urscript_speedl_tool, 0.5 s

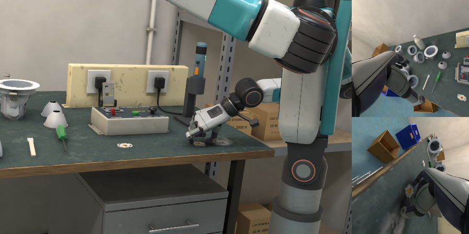R 127 517 1610, -25 90 36, -85 -2 -53, 23, tips 16 19 106, 16 77 105, 7 36 87, -9 31 79, -18 32 71. L -187 72 1463, 0 100 0, 95 0 -30, 93, tips 15 10 122, 21 -103 119, 4 -105 123, -13 -106 119, -28 -102 98. Camera 517, 3 26 96, 99 -11 0

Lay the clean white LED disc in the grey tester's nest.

speedl(in_tool([0.000, 0.000, 0.001, 0.00, 0.00, 0.00]), a=5) # right
rq_move(213) # right
set_thumb([0.001, 0.011, -0.004]) # right
set_index([0.003, -0.013, 0.000]) # right
set_middle([0.000, 0.000, 0.000]) # right
set_ring([0.000, 0.000, 0.000]) # right
set_little([0.000, 0.000, 0.000]) # right
speedl(in_tool([0.000, 0.000, 0.000, 0.00, 0.00, 0.00]), a=5) # left
rq_move(0) # left
set_thumb([0.000, 0.000, 0.000]) # left
set_index([0.000, 0.000, 0.000]) # left
set_middle([0.000, 0.000, 0.000]) # left
set_ring([0.000, 0.000, 0.000]) # left
set_little([0.000, 0.000, 0.000]) # left
